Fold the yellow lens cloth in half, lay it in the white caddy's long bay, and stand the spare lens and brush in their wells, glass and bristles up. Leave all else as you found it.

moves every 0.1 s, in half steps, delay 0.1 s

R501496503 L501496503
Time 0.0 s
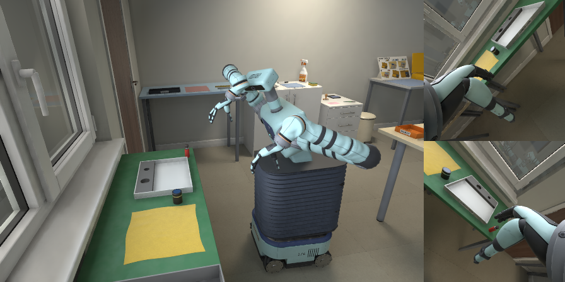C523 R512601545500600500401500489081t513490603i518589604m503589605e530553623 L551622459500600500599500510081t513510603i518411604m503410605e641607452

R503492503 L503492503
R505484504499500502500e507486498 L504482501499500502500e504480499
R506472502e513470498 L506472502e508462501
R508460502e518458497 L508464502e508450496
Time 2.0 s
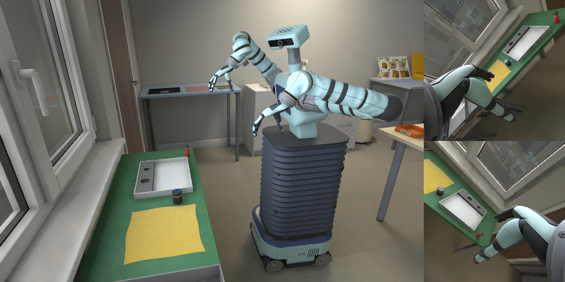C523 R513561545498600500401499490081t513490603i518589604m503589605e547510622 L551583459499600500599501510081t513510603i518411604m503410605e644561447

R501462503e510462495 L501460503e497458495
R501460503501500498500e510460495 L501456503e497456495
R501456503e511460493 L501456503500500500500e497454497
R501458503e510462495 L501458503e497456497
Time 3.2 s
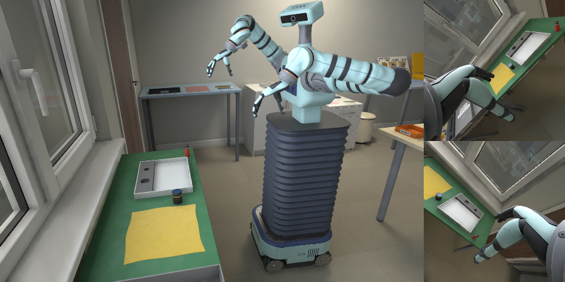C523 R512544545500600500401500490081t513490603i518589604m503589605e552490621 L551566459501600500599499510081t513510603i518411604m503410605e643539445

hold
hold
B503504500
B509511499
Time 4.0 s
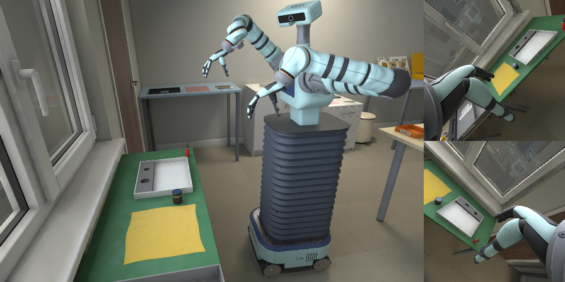C523 R506544536500600500400500490081t513490603i518589604m503589605e547490613 L544565450500600500600500509081t513510603i518411604m503410605e637539437

B533542496
B536546495
B539549495
B541551495
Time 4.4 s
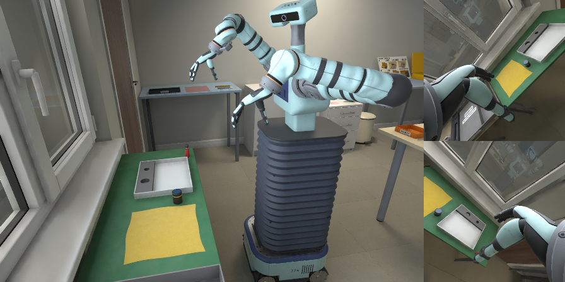C523 R492544516500600500400500492081t513490603i518589604m503589605e535490594 L529565429500600500600500508081t513510603i518411604m503410605e623539417

B541553495
B541553495
B541552495
B540550495
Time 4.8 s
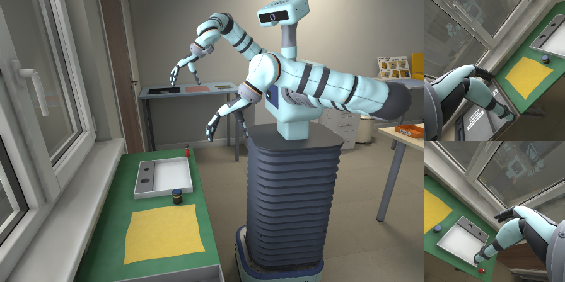C523 R475544493500600500400500493081t513490603i518589604m503589605e519490570 L510566405500600500600500507081t513510603i518411604m503410605e605539392

B537547496
B534543496
B531538496
B526533497
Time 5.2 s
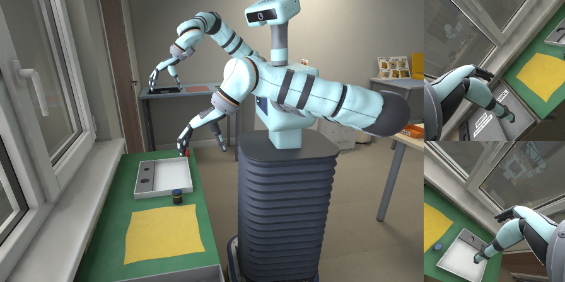C523 R459544473500600500400500495081t513490603i518589604m503589605e504490550 L493566385500600500600500505081t513510603i518411604m503410605e587539370

B521527497
B516520498
B510513499
B504506499
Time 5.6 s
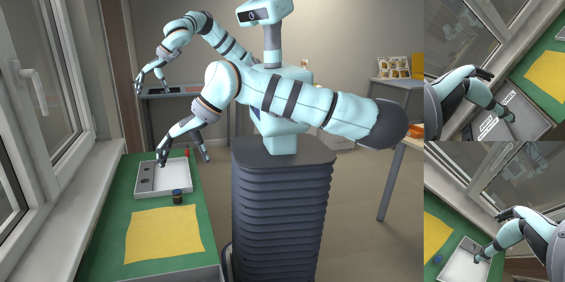C523 R451544462500600500400500495081t513490603i518589604m503589605e496490538 L484566374500600500600500505081t513510603i518411604m503410605e577540357

hold
hold
hold
hold
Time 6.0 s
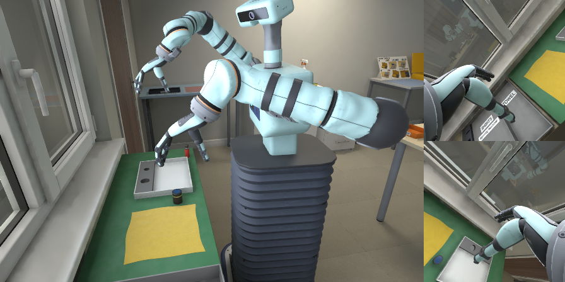C523 R452544463500600500400500495081t513490603i518589604m503589605e495490536 L485565375500600500600500504081t513510603i518411604m503410605e576540355

hold
hold
hold
hold
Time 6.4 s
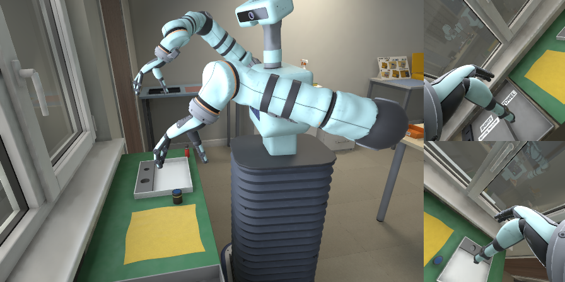C523 R451544462500600500400500495081t513490603i518589604m503589605e495490535 L484566373500600500600500504081t513510603i518411604m503410605e576539355

R503512503i500499500m500499500
R501534496500498500500t500502501i500498501m500497500
R501562492t500507502i500496501
R499586489500498500500t500502501
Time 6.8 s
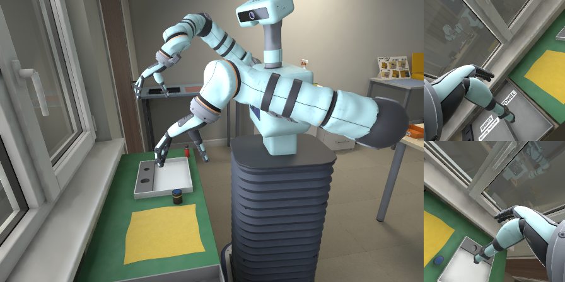C523 R451552461500600500400500495081t513491604i518587605m503587605e492493534 L484565374500600500600500504081t513510603i518411604m503410605e576539355

R500596487499496502500t500504501i500496501
R500600487499496502500t500512502i500491501m500495500
R501600490499496502500t500503500i500498500 L503496503
R501600490497496501500t500509502i500494501
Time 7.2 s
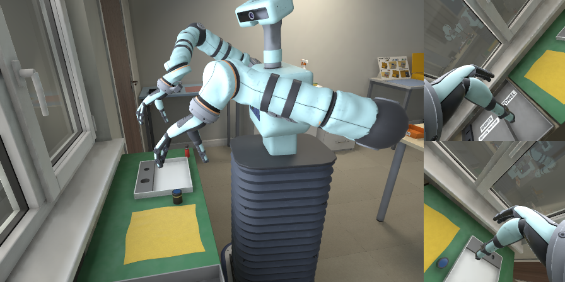C523 R450575458499600500400499492069t513500606i518579606m503583605e486504529 L484565374500600500600500504081t513510603i518411604m503410605e576539355

R500600487497496501500t500496499i500502499
R500600487499496502500t500499499i500498499m500495500
R500600487499496502500i500499499
R500600487500496500500t500500499i500497500m500495500
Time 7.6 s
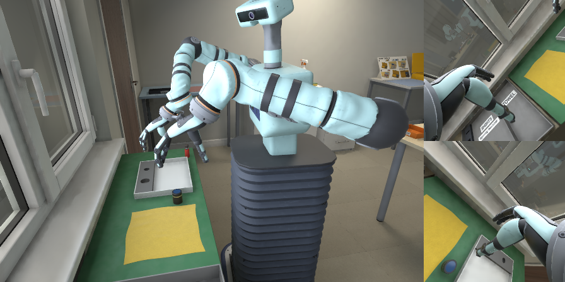C523 R450599454499600500401499489067t513499605i518578605m503579605e481517522 L484565374500600500600500504081t513510603i518411604m503410605e576539355

R499600489499496502500t500502499i500497500m500496500
R499600489t500504500i500495500m500495500
R498600487497496501500t500504500
R498600487t500505500i500496500m500496500e499592477
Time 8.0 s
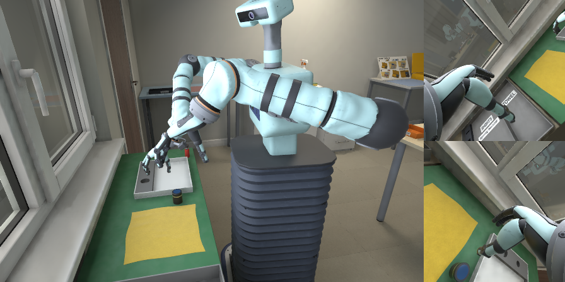C523 R449622451499600500401499486059t513502605i518574605m504574605e480535515 L484565374500600500600500504081t513510603i518411604m503410605e576539355

R499598489499496502500i500497500e505594478
R499596489t500504500i500497500m500497500e511596485
R499590491499498504500t500504500i500497500e514606496
R499582496499498504500t500512500i500492500m500495500e517608507
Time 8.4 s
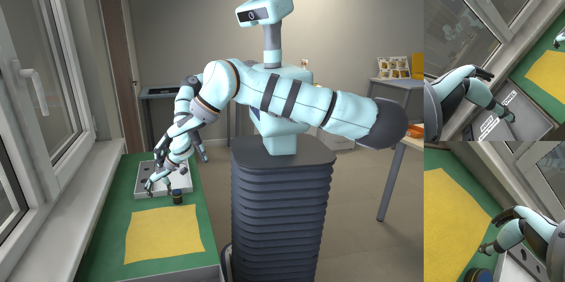C523 R449642448499600500401499484053t513506605i518571605m504571605e481550512 L484565374500600500600500504081t513510603i518411604m503410605e576539355

R500562500t500501500i500499500m500499500e518586510
R501540504t500499500i500501500e515558507
R501518504t500496500i500504500m500502500
hold
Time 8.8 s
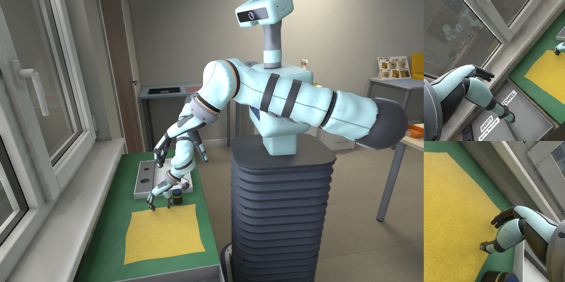C523 R449654448498600500401498483047t513509605i518569605m504569605e484569513 L484565374500600500600500504081t513510603i518411604m503410605e576540355

hold
hold
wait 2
R501494504
hold
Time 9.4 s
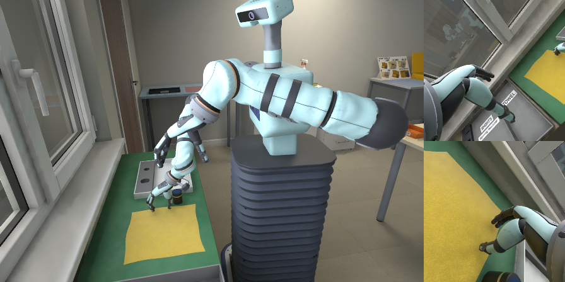C523 R448655448497600500401497483049t513508605i518570605m504570605e484570513 L484565374500600500600500504081t513510603i518411604m503410605e576540355

hold
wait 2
L501504498500498500500
L497516491502494501500e496512499
L492530485502490501500e495526496
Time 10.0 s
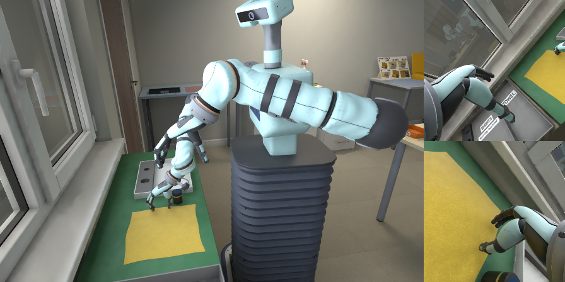C523 R448654448497600500401497483049t513508605i518570605m504570605e484569514 L484566373500600500600500505081t513510603i518411604m503410605e576540355

L487544481502486501500e491536495
L481558481502484501500e485540495
L476570484504484501500e483548495
Re501502496 L471580493504486501500e476556497
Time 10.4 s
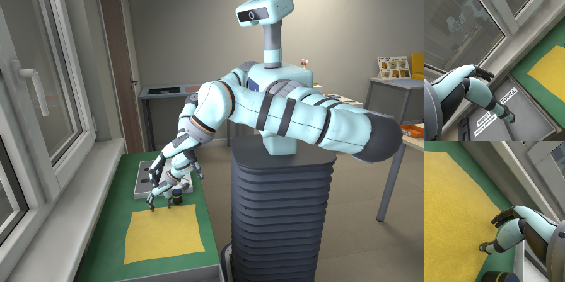C523 R448654448497600500401497483049t513508605i518570605m504570605e484569514 L480576369500600502599499515081t513510603i518411604m503410605e574547354

L467588506502488501500e469560498
L462590519500490500500e460560500
L458588533e451558503
L456584545499500502500
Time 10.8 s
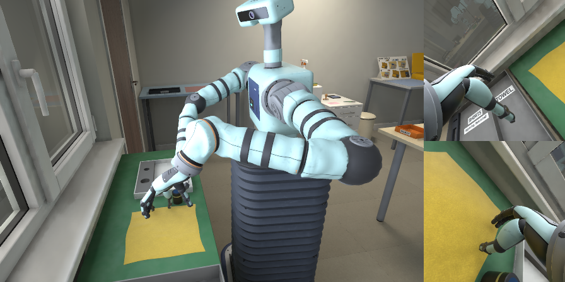C523 R448654448497600500401497483049t513508605i518570605m504570605e484569514 L473596369501600504597498524081t513510603i518411604m503410605e566559354

L460574552497504503500e449546509
L463564557497506503500e451540509
L467552557496508505500e453532510
L475538551496508505500e462524509
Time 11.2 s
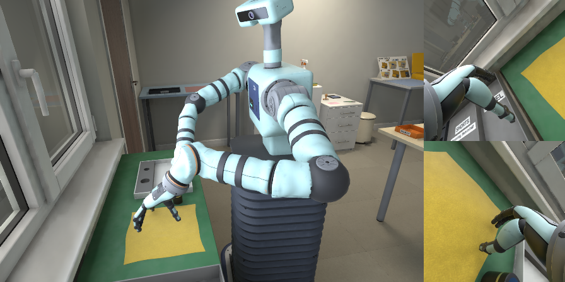C523 R448654448497600500401497483049t513508605i518570605m504570605e484569514 L463614380500600503597499522081t513510603i518411604m503410605e554569355

L483526541497508503500e470516507
L490516526497506501500e479510506
L496504513e491506503
Le497502501
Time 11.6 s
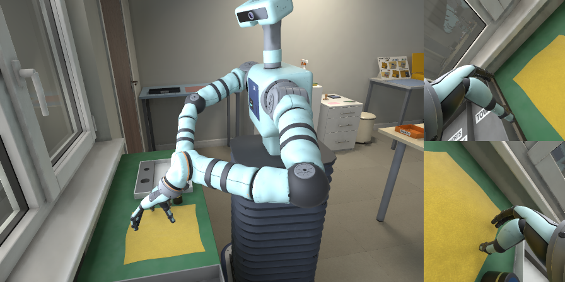C523 R448654448497600500401497483049t513508605i518570605m504570605e484569514 L458621388498600500599502517081t513510603i518411604m503410605e547572357

hold
hold
hold
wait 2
L503494503
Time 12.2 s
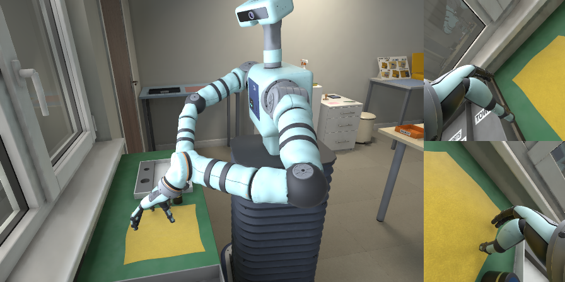C523 R448654448497600500401497483049t513508605i518570605m504570605e484569514 L458621389498600500599502517081t513510603i518411604m503410605e547572357

L505494504
hold
L501496503
L501496503
Lt500498501i500502501m500502500
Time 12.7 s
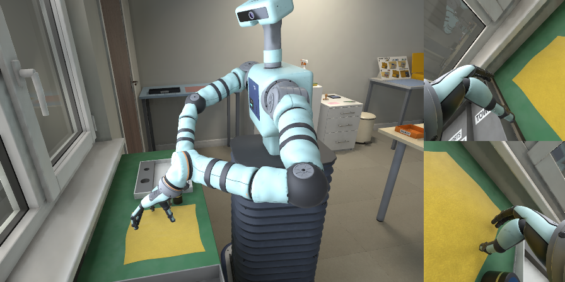C523 R448654448497600500401497483049t513508605i518570605m504570605e484569514 L458621389498600500599502517081t513510603i518411604m503410605e547572357

L503504505t500495501i500503501
L501514509t500499500i500501500
L501520511t500494501i500503501m500501500
L499522510499500502500t500487502i500508502m500504500
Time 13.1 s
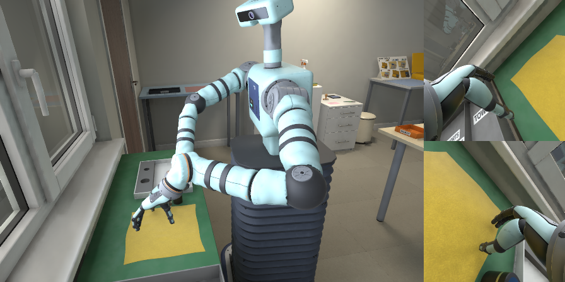C523 R448654448497600500401497483049t513508605i518570605m504570605e484569514 L458624390498600500599502517081t513507604i518413605m503412605e547574357

L499524510t500497500i500504500
L500524513t500493501i500504501m500502500
L500522513t500503499i500497499m500502500
L500524513t500499499i500502499m500505500
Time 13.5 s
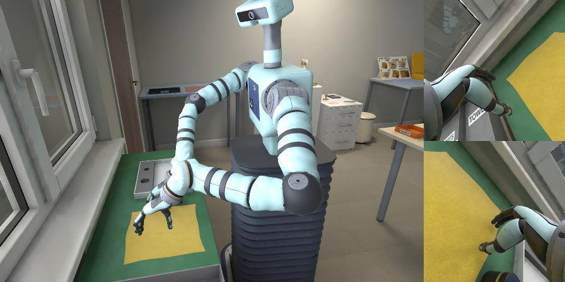C523 R448654448497600500401497483049t513508605i518570605m504570605e484569514 L457631392498600500599502517070t513499605i518418606m503416605e546580360

L501524511i500502499
L501524511t500496500i500503500m500505500
L500524513i500504500m500505500
L500526513t500495500i500503500m500501500
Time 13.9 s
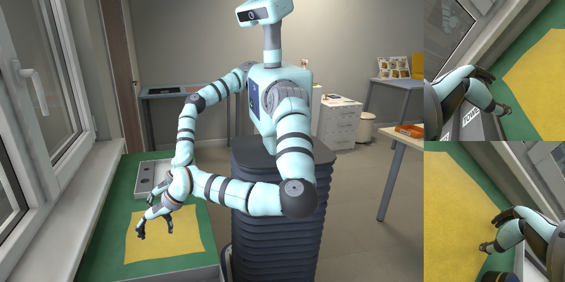C523 R448654448497600500401497483049t513508605i518570605m504570605e484569514 L457636394498600500599502517065t513498604i518420605m504421605e546584362

L501528511t500483500i500511501m500505500
L501534511t500497500i500502500
L501546511t500498500i500504500m500505500
L501554511m500505500
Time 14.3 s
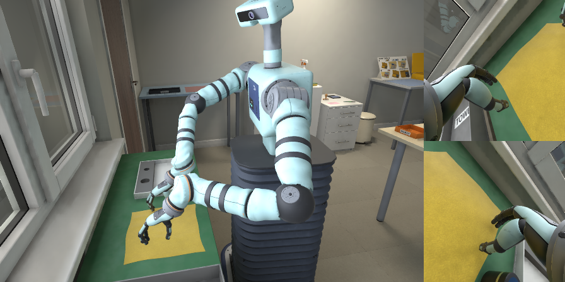C523 R448654448497600500401497483049t513508605i518570605m504570605e484569514 L457646396498600500599502517051t513490605i518427606m504426605e546591366

L502548507i500503500
L501536503t500493500m500502500
L501518503t500501500i500500499m500501500
Li500500499
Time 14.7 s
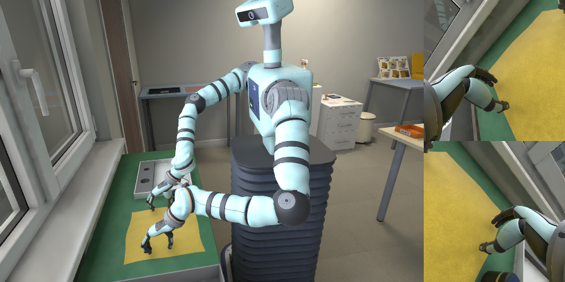C523 R448654448497600500401497483049t513508605i518570605m504570605e484569514 L457655397498600500599502517047t513489605i518430606m504429605e546595369

hold
Lt500502500
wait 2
R501500503 L501500503
R501510503501500498500 L503510505
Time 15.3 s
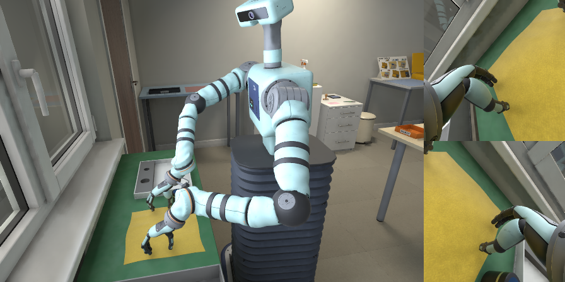C523 R448654448497600500401497483049t513508605i518570605m504570605e484569514 L457655397498600500599502517050t513492605i518429605m504430605e546595369

R501516503 L503516505
R502512501 L501512503
R502504501 L501508503
hold
